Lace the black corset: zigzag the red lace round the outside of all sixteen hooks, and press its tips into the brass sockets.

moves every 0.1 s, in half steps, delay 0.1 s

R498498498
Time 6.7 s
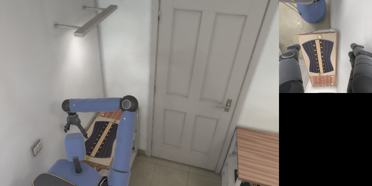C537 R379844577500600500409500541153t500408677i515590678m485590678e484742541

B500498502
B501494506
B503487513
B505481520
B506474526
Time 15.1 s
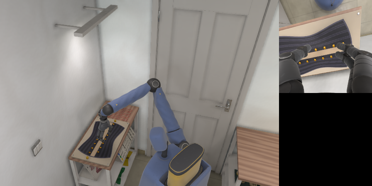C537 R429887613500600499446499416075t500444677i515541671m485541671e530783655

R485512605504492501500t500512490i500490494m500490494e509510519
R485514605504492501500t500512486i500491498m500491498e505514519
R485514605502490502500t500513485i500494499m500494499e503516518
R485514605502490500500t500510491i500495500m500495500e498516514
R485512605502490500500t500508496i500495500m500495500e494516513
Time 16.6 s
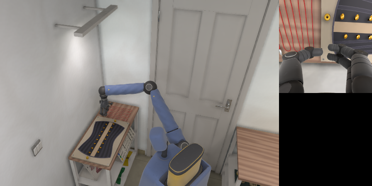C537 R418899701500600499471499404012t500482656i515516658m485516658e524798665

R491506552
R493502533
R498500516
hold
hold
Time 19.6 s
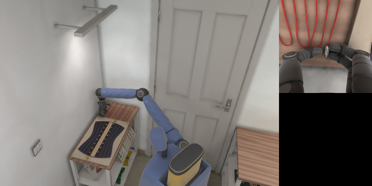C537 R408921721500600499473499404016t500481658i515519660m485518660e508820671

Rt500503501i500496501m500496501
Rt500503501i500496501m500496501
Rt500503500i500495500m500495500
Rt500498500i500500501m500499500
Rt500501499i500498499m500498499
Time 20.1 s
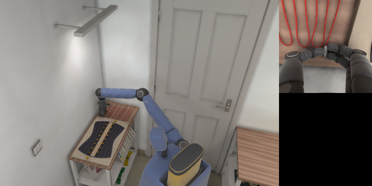C537 R408921721500600499473499404007t500484658i515514660m485513660e508820671

Rt500505498i500496498m500496498
Rt500508496i500494497m500494497
R502504498i500494498m500494498
R502496498
R502482498
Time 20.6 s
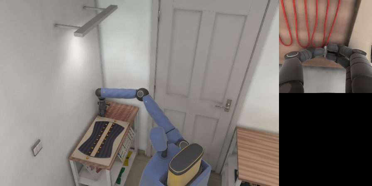C537 R408921721500600499473499404005t500485657i515513659m485512659e508820671

R504458497t500507497
R513440492
R542446482
R567464474
R575478473t500507496i500493497m500493497
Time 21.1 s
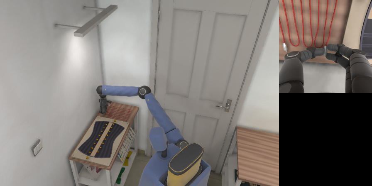C537 R414911719500600500473500404004t500486657i515513659m485512659e513813671

R561490477
R532496485
hold
hold
hold
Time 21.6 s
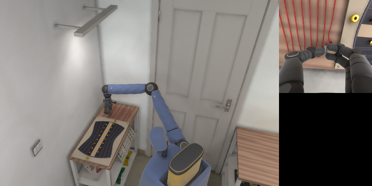C537 R424909715500600500474500404004t500486657i515512660m485512659e528807676

hold
hold
R502498500
R502498500
hold
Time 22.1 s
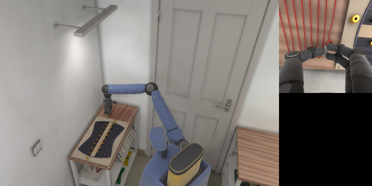C537 R424910716500600500473500404004t500486658i515512660m485511659e528808676

hold
R487494464500484502500e492492489
R479492428500468502500
R496494406500462502500
R522500402498462502500
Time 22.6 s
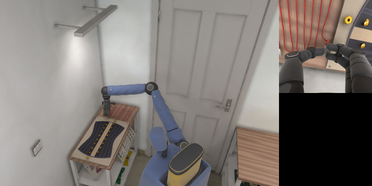C537 R422909706499600500488500401004t500486658i515512660m485511659e528805674

R549504408498462502500
R564506414498462502500e569478516
R569506419496462503500e571478516
R572508423496462501500
R578514440496460501500
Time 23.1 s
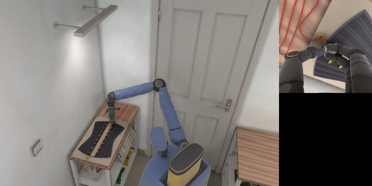C537 R436911682497600499524499403004t500486658i515512660m485511659e544798676

R580520456496460501500e573524542
R561518451496462503500e554530539
R533514439496462501500
R496502428498462500500
R465492426498462500500
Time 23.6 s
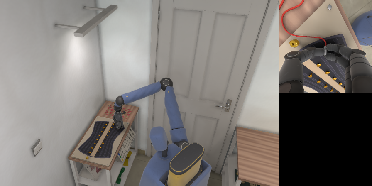C537 R450916667496600496557499418004t500486658i515512660m485511659e559799682

R439478440498462500500
R420468465498462502500e430482462
R412478491498462502500
R411492515498462502500
R423500544499462504500
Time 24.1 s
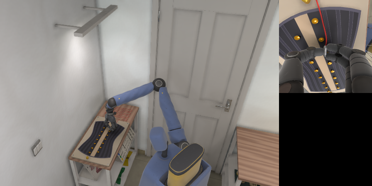C537 R431911658498600494582498443004t500486658i515512660m485511659e543795674

R437498564499462504500
R451498578501466504500e454522493
R453500578501472504500e454532501
R442508557500484502500e441538495
R427518529
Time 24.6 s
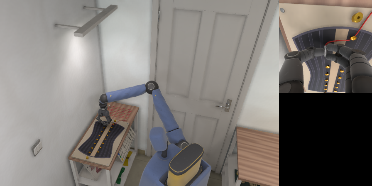C537 R415911676498600490596499471004t500486658i515512660m485511659e528799670

R430520492
R446512463
R475502437
R501494421
R531478421
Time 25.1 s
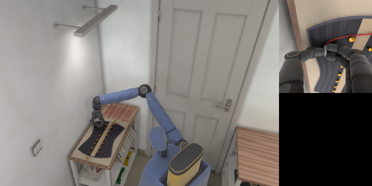C537 R402915670498600491596499472004t500486658i515512660m485511659e513805664

R556466427
R579476444e568472524
R592492466
R596500496
R596500520
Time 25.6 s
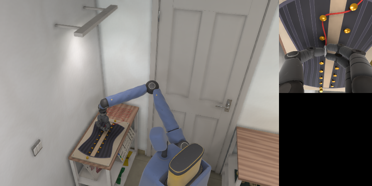C537 R420911655497600492596501472004t500486658i515512660m485511659e529798669

R596494536
R589490542e583494528
R556492526
R519496507
hold
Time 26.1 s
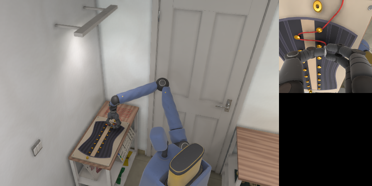C537 R440910663497600491596501472004t500486658i515512660m485511659e550796677

hold
hold
R514450498503500508500
R526402498507502517500
R534380495509502521500e600460491
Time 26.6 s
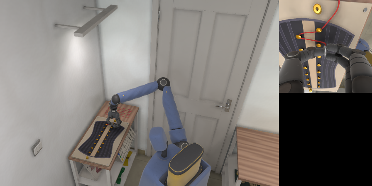C537 R442904663494600493596504472004t500486658i515512660m485511659e553795677

R531386493509500519500e593464488
R527388494507500519500e589470487
R528388496507502519500e589476489
R529388494507502519500e587482487
R529388494507500519500e585484486
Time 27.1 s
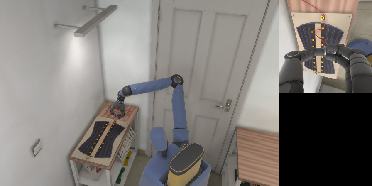C537 R449873662474597501593525472004t500486658i515512660m485511659e579785673

R529388494507500519500e583486484
R529386494507500519500e578488482
R527388494507502519500e574492483
R527388494507502519500e569500488
R527390494507500519500e559516505
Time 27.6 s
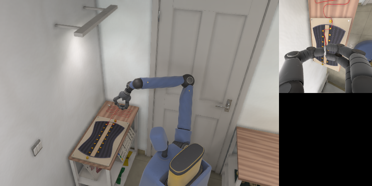C537 R457843662457590507586543473004t500486657i515512660m485511660e601781668

R529390494509500519500e553518506
R529390494509502521500e556508494
R529388492507502521500e556500484
R529388492507502519500e554500482
R527388494507500519500e540510496
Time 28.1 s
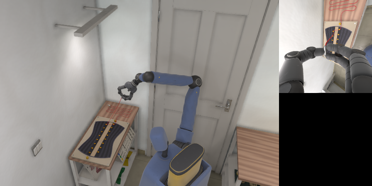C537 R465814661441579513576561476004t500486657i515512660m485511660e617782665

R527390494509500519500e531518508
R528390496507502521500e533512501
R527390494507502521500e537504489
R529388492509502521500e536500483
R529390492509502519500e534498483
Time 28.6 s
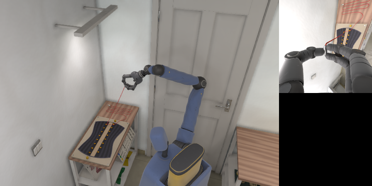C537 R472784660427566519563575480004t500486657i515512660m485511660e626783663

R527388492507502521500e529500488
R527390492507500521500e513510504
R527390494509500521500e509510505
R528392496509502521500e515502494
R529390492507502521500e520496487
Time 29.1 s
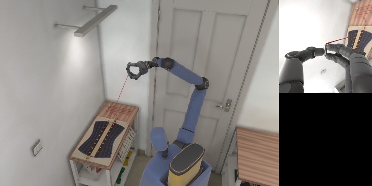C537 R480754659417550524548587486004t500486657i515512660m485511660e630782660

R529388490507502521500e520494485
R527390492509502521500e506498497
R525390494509502521500e495502505
R526392496507502521500
R527390494507502521500
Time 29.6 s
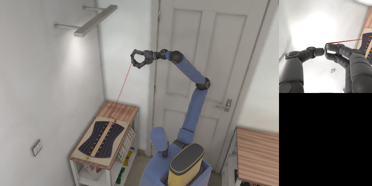C537 R487724658409532528530595491004t500486657i515512660m485511660e631780656

R529388490509502521500
R529390490509502521500e492496499
R527392492507502523500
R524394499507502523500
R527390494509502521500e487492494
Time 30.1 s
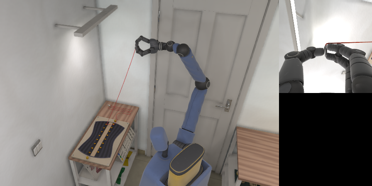C537 R495694657405512530512599498004t500486657i515512660m485511660e628776653

R529388490509502521500e477490495
R525390492507502523500e483490492
R525390494507502523500e481490493
R527390492509502523500e473488494
R525390492509502521500e478486487
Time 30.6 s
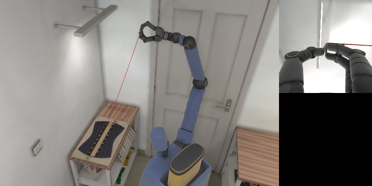C537 R502664657405492531493600505004t500486657i515512660m485511660e622770648

R523390493507502521500e471482484
R525388492507502523500e468484487
R523392495507502523500
R523396495507502521500
R523402493509502521500
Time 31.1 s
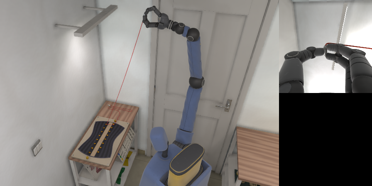C537 R509635656409473531475596511004t500486657i515512660m485511660e613763641

R519418491507502517500
R513438494504502514500
R507464495503502510500
R501486496
R502496498
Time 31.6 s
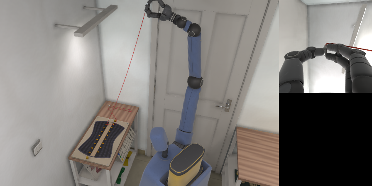C537 R513619655413462530465592516004t500486657i515512660m485511660e607758632

hold
hold
hold
R499498492
R497498490
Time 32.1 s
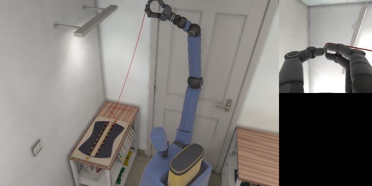C537 R514619655413461530464592516004t500486657i515512660m485511660e608758633

R497498490
hold
hold
hold
hold
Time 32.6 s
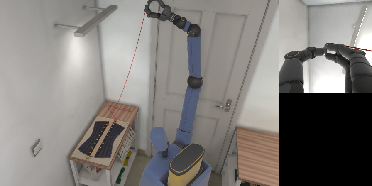C537 R513619655413461530464592516004t500486657i515512660m485511660e608758633

R499504492
R497538490497500492500
R493574491496498484500
R493594491493498481500
R491602491493498477500
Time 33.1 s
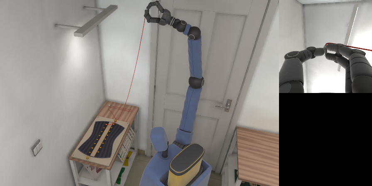C537 R512630654410468531470595513003t500486657i515512660m485511660e611761638

R488604488493498477500
R486604486493498477500
R486604490492498475500
R488602490492498475500e526522523
R488602490492498475500e526524523
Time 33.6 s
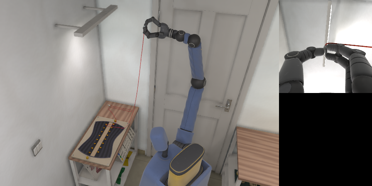C537 R509660653406488531489599506003t500486657i515512660m485511660e619769648

R488604490492498475500e520524523
R488604490491498477500
R486604490491498477500e525522517
R487602492492498475500e533518507
R490602487492498475500e532518510
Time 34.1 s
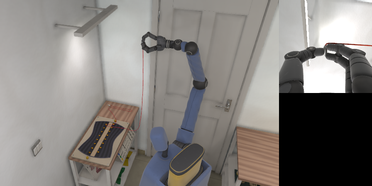C537 R505690652405509531509600498003t500486657i515512660m485511660e625776654

R488602488493498477500e535518505
R487604492493498477500e529520508
R489604492493498477500e520520511
R487604492490498475500e525516506
R486602490491498477500e523514505
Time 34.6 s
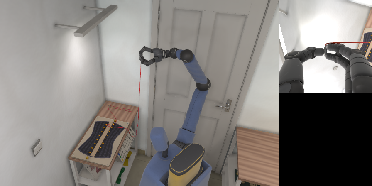C537 R502719650409530528529595492003t500486657i515512660m485511660e632780656

R488602488493498477500e512518514
R487604492493498477500e514516510
R485604494493498477500e521512503
R488602490493498477500e511514508
R488602488493498477500e499516518
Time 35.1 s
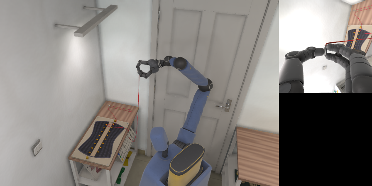C537 R498749649417549525547587485003t500486657i515512660m485511660e637784657

R485604492491498477500e493518523
R485604492491498477500e504512512
R487604492491498477500e510508503
R488602490493498477500e501508510
R487604492493498477500e489512520
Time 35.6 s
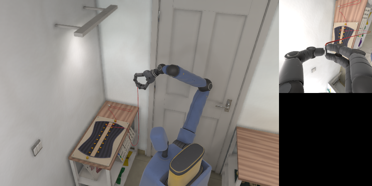C537 R495778647428567519564574480003t500486657i515512660m485511660e637786660

R485606494493498477500e483516525
R487604492493498477500e481516525
R486604490491498477500e477514526
R484604490491498479500e479512523
R485606492493498479500e489502508
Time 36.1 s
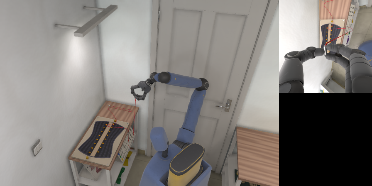C537 R492808646443581513578558476003t500486657i515512660m485511660e632789666

R487604492493498479500e484498504
R487604492493498479500e472506516
R487606494491498479500e461512526
R485606494491500477500e456512529
R485604492493500479500e452512529
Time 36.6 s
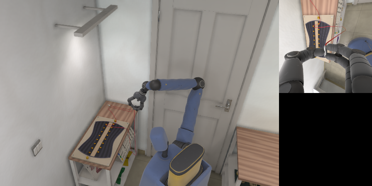C537 R488838645460592505588540473003t500486657i515512660m485511660e624789669

R485606492493498479500e450514530
R487604492493498479500e446516530
R487606492493498479500e448502516
R485606494493498479500e450494505
R483604492493498479500e439502513
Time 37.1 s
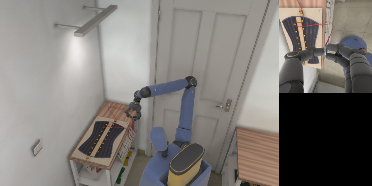C537 R485867643480598498594519472003t500486657i515512660m485511660e609790675

R475602494493500481500e425516525
R463600497493500483500e415522529
R450594501494500487500e407524526
R436584503497500490500e402526522
R422570507e403524516
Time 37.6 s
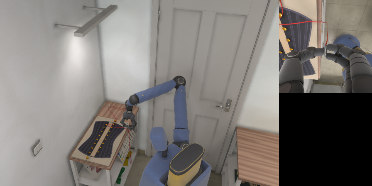C537 R475895643496600492596501472003t500486657i515512660m485511660e587793680

R413560511e404524508
R405548514e408524503
R402540518500500502500e408530503
R398524523e408534503
R395512528
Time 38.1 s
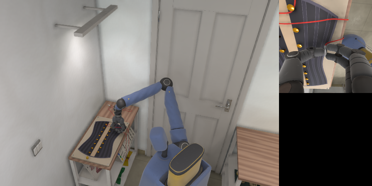C537 R451910648498600491596499472003t500486657i515512660m485511660e559798681

R395504531
R402498533
R414494533
R432494532
R460494520
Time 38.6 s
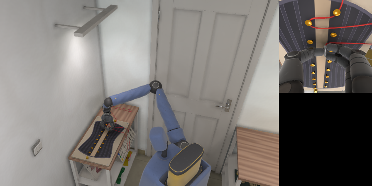C537 R425912657498600491596499472003t500486657i515512660m485511660e537803678

hold
hold
R502494498502500502500
hold
hold
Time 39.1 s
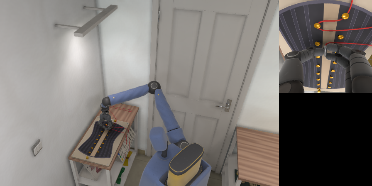C537 R422911659497600491596500472003t500486657i515512660m485511660e533804676

R462498518e463504481
R424500535e426512466
R408510532e410524465
R414520519e414530468
R430520492
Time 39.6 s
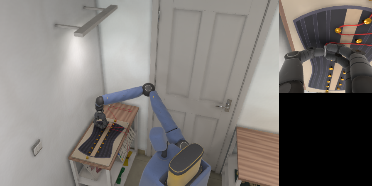C537 R407913665498600491596500472003t500486657i515512660m485511660e521806671

R448512465
R473502437
R499492421
R529476421
R556468427500500500500
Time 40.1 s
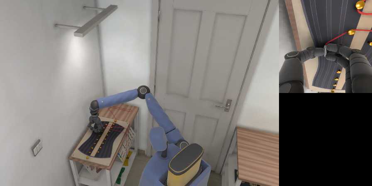C537 R399915652497600492596500472003t500486657i515512660m485511660e511809665

R579478444
R592492466e568488539
R596498496e577492543
R598498518e581496545
R596496536e587500544
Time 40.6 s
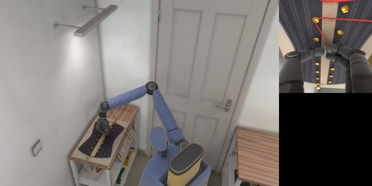C537 R421911643497600493596501472003t500486657i515512660m485511660e528803673

R591484543e591496539
R578452523501500506500e597484528
R563418499502498514500e606474517
R557402486503498518500e608472508
R554400484503498520500e610476504
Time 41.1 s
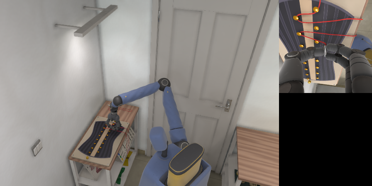C537 R442899649489599493596509473003t500486657i515512660m485511660e555799681

R555402486503498520500e607480502
R555402486503498520500e607486502
R555402486503498518500e605492499
R555402486503496518500e603496497
R555402486503496520500e602500495
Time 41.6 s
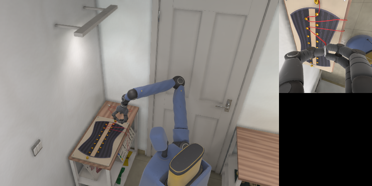C537 R457873646470595496593528475003t500486657i515512660m485511660e585793681

R555402486503498520500e602502493
R555402486503498520500e598508492
R553402486503498520500e594512490
R555404486503498520500e589514489
R555404486503498520500e585518490
